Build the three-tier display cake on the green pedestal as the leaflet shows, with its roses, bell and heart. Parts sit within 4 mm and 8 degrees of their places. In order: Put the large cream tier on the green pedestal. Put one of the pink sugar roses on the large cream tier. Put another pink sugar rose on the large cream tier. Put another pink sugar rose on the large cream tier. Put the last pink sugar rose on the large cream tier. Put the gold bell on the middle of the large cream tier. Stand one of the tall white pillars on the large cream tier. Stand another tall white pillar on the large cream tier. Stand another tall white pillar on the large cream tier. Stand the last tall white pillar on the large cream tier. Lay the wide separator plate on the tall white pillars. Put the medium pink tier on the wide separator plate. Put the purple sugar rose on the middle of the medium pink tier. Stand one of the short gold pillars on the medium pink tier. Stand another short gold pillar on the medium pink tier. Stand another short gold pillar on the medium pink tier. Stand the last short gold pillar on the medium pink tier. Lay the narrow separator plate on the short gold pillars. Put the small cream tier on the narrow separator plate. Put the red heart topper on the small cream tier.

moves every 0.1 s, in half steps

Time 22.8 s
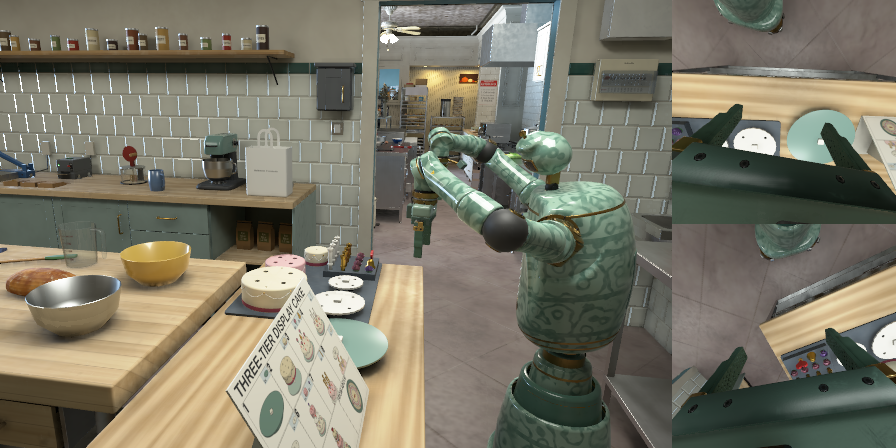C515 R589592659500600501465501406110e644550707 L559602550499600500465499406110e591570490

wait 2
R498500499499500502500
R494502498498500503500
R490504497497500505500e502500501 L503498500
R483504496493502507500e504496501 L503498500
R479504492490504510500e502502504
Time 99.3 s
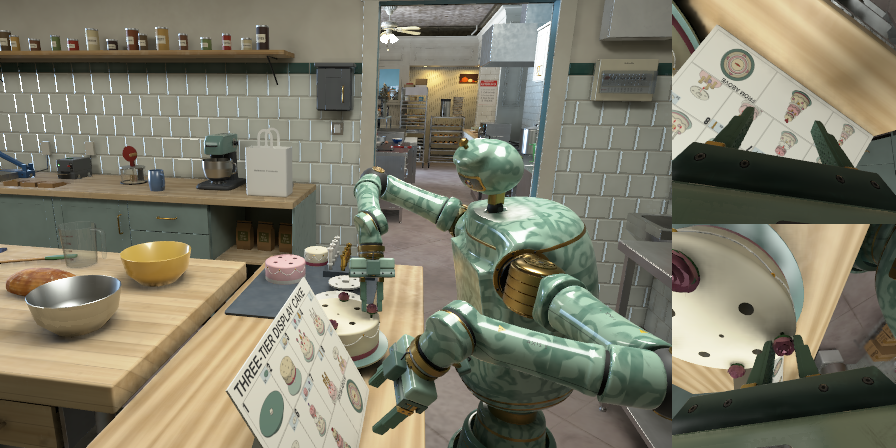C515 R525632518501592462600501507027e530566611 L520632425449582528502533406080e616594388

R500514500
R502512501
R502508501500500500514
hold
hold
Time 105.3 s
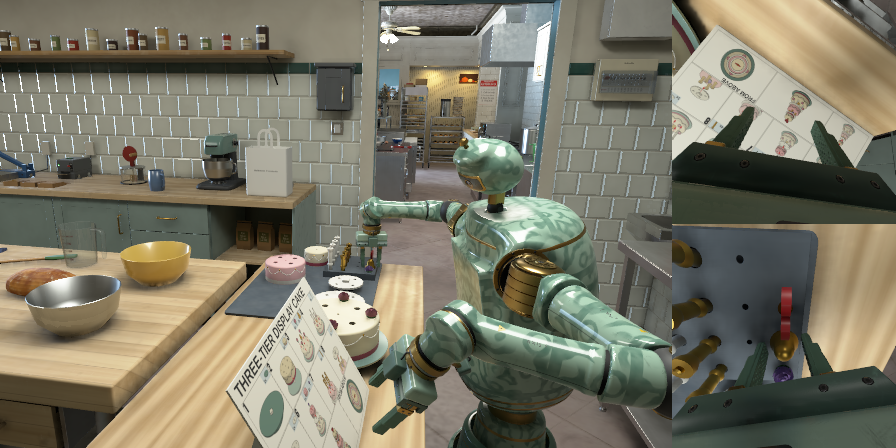C515 R533654664500600502600500509047e606601663 L520632425449582528502533406080e616594388

R500506497
R500506500
hold
hold
hold
R502504501500500500497
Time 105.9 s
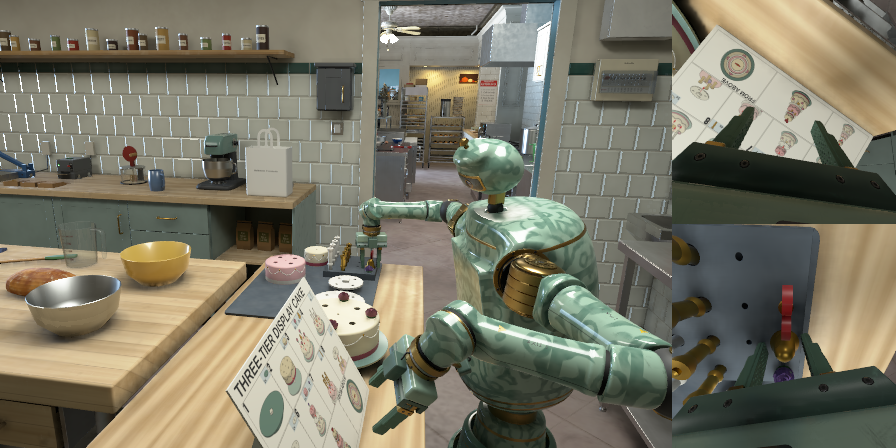C515 R532655664500600502600500509047e606601663 L520632425449582528502533406080e616594388

hold
R502504501500500500460
R502504501500500500460
R500506500500500500490
R500506500500500500490
R500506500500500500490
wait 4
R502496501
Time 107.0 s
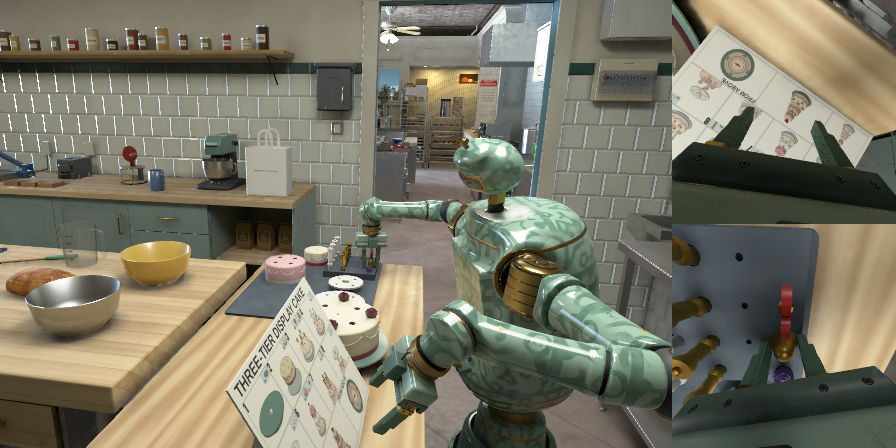C515 R533654664500600502600500509038e606601663 L520632425449582528502533406080e616594388

R502486501
R500474500
R500470500500500500490
R500474500500500500490
R500482500500500500490
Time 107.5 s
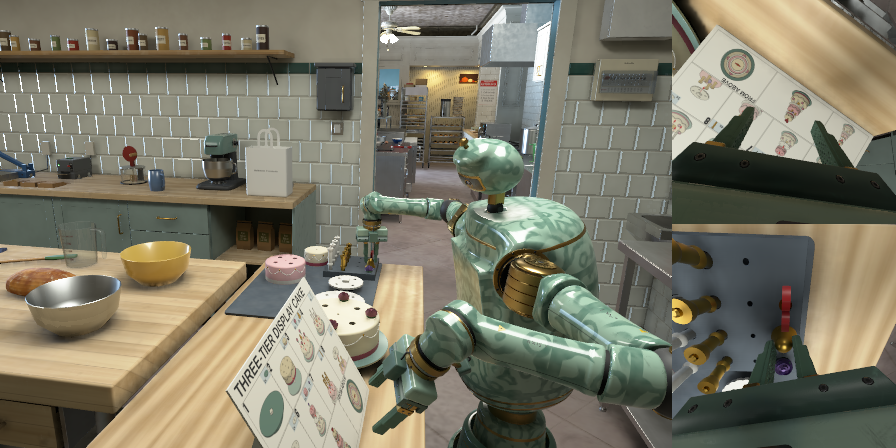C515 R533649664500600502600500509024e606600663 L520632425449582528502533406080e616594388

R500490500500500500490
R500496500500500500491
R500500500500500500491
R500502500500500500492
R500502500498500499492
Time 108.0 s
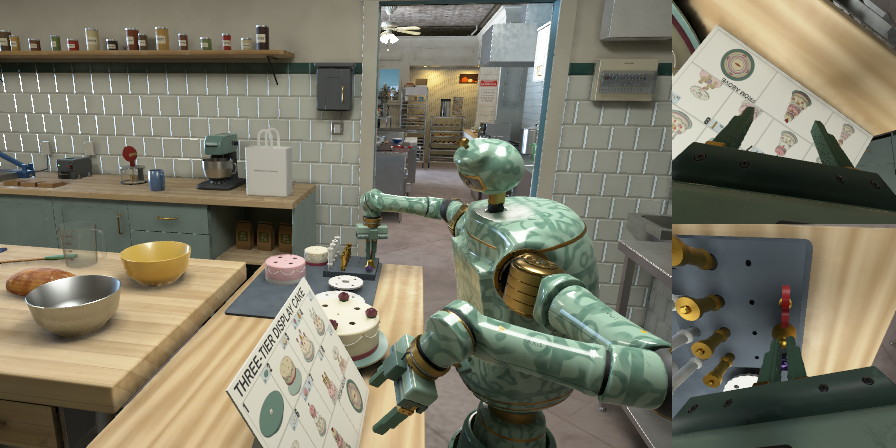C515 R533647664500600502600500509008e606599663 L520632425449582528502533406080e616594388

R502508501498500499492
hold
R499500502
hold
hold
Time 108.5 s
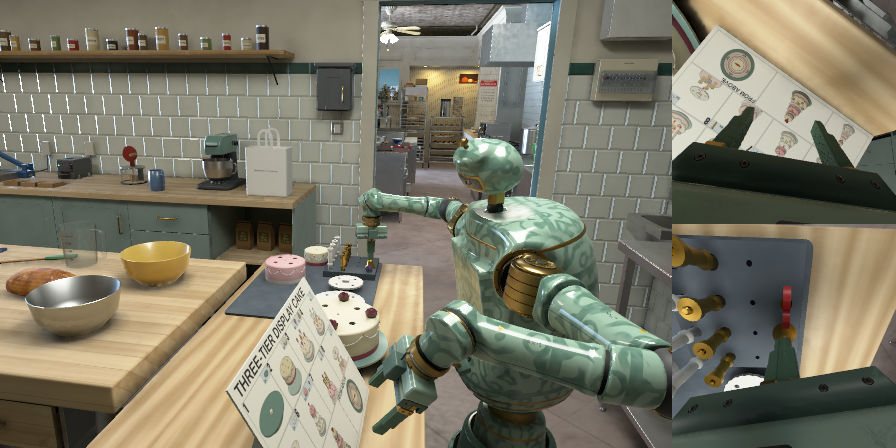C515 R532646664500600501600500509000e605599663 L520632425449582528502533406080e616594388

hold
hold
R500500500500500500540
R500500500500500500540
R500500500500500500536
hold
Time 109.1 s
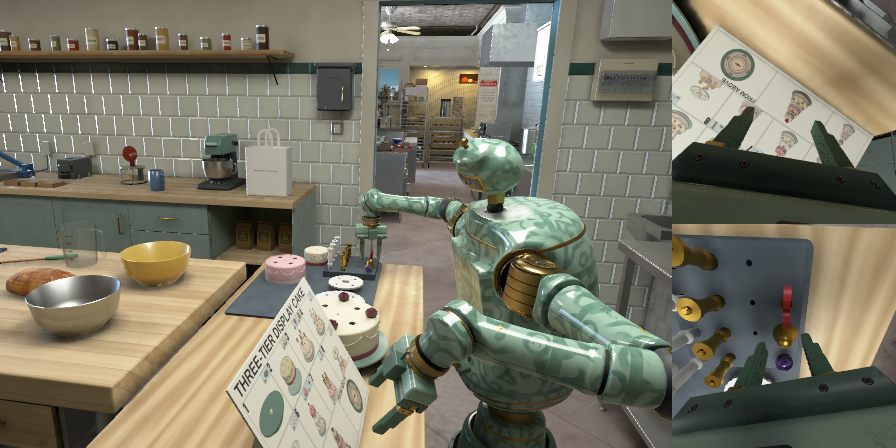C515 R532647664500600501600500509048e605599663 L520632425449582528502533406080e616594388

R503502500
R503516500
R503528500
R502528501
R502522501502500501500
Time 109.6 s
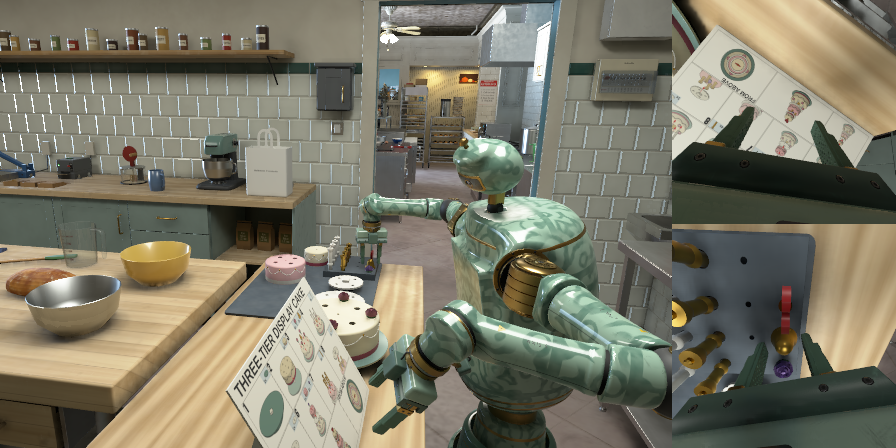C515 R533651664500600501600500509048e606600663 L520632425449582528502533406080e616594388

R500514500
R500508500
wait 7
R502500501
hold
hold
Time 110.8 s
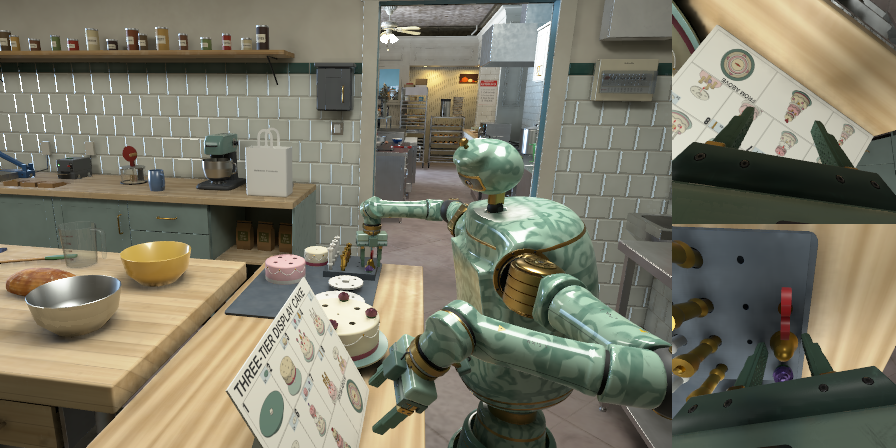C515 R533654664500600502600500509048e606600663 L520632425449582528502533406080e616594388

hold
R500504500500502500500
R502506501
R503508500
R501506498
hold
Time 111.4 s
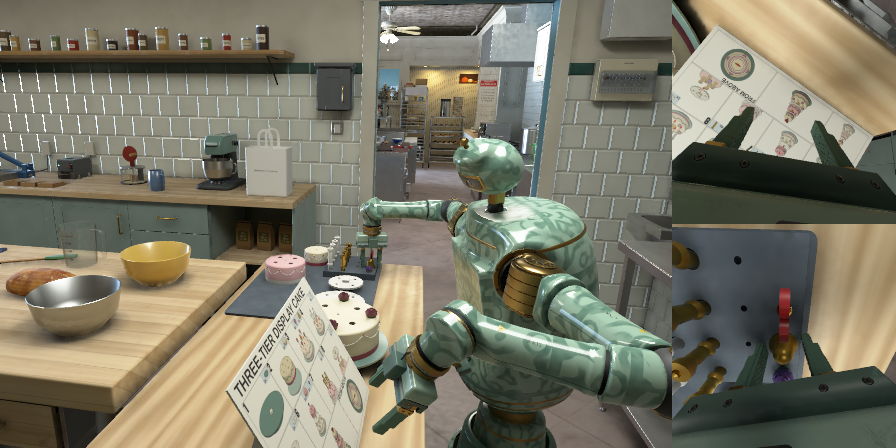C515 R533655664500600502600500509048e606600663 L520632425449582528502533406080e616594388

hold
R500506500500500500497
hold
R500506500500500500460
R501506498500500500460
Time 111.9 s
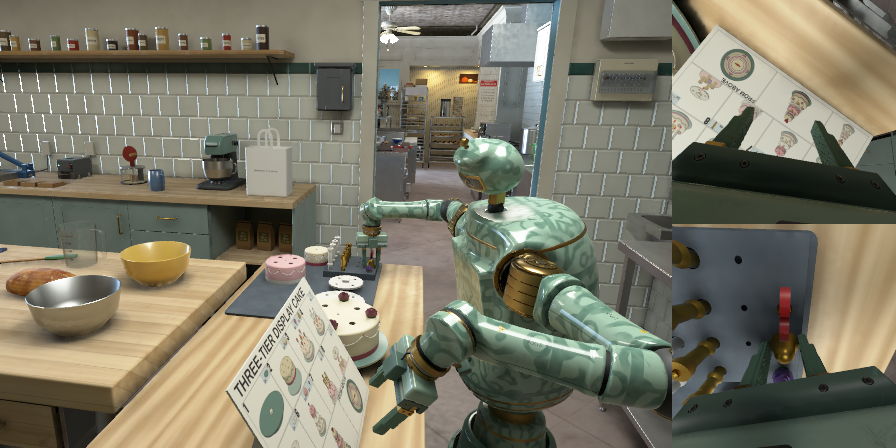C515 R533655664500600502600499509038e606600663 L520632425449582528502533406080e616594388

R500506500499500502490
R500506500499500502490
R500506500499502502490
hold
hold
R500506500500500500500
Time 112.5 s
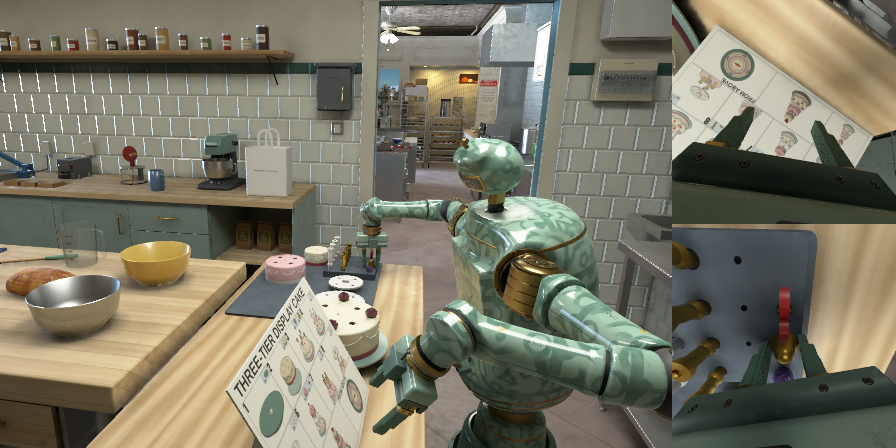C515 R533655664500600502600500508038e606600663 L520632425449582528502533406080e616594388

hold
hold
R500496500
R500486500
R500474500
